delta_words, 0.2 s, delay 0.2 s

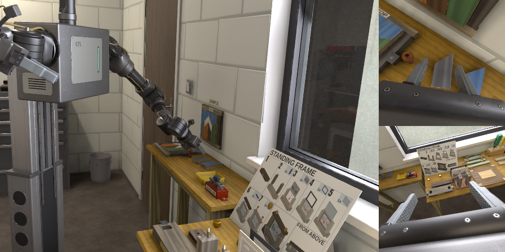R -312 77 824, 84 50 23, 30 -6 -95, 110. L 70 498 1723, 52 68 52, 70 0 -71, 57. Base. Camera 558, 1 21 98, 100 -5 0

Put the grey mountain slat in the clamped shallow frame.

R left 1 away 1 tipaway 0 L right 3 down 4 near 10 ccw 1 B500500500
